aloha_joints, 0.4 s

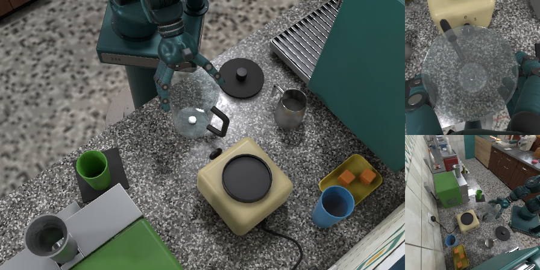R joints -30 -6 142 0 5 90, 391 215 146, 56 32 -77, 50 -86 0, 126, tips 0 -82 141, 35 70 146, 12 71 146, -12 59 146, -35 55 147. Camera 965 300 1134, -42 -4 -91, -12 99 2
[-0.529, -0.108, 2.473, 0.003, 0.081, 1.572, 1.00, 0.000, -0.082, 0.141, 0.035, 0.070, 0.146, 0.012, 0.071, 0.146, -0.012, 0.059, 0.146, -0.035, 0.055, 0.147]

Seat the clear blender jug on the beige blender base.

[-0.530, -0.110, 2.471, 0.003, 0.085, 1.572, 0.79, 0.000, -0.040, 0.151, 0.035, 0.053, 0.150, 0.012, 0.056, 0.150, -0.012, 0.047, 0.149, -0.035, 0.046, 0.148]
